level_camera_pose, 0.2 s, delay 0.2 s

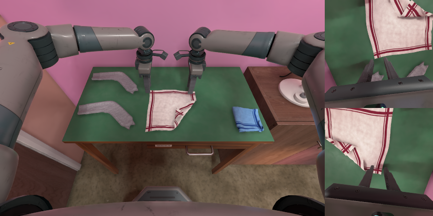R 143 562 523, -1 100 -5, 3 5 100, 38. L -74 562 530, 0 100 -5, -3 -5 -100, 38. Base. Head 0 54. Camera 709, 0 82 58, 100 0 0
R536641381499600495503505600038 L481640382500600495497495400038 B500500500 E500500

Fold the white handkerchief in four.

R540649382500600495503505600038 L486649384500600495497495400038
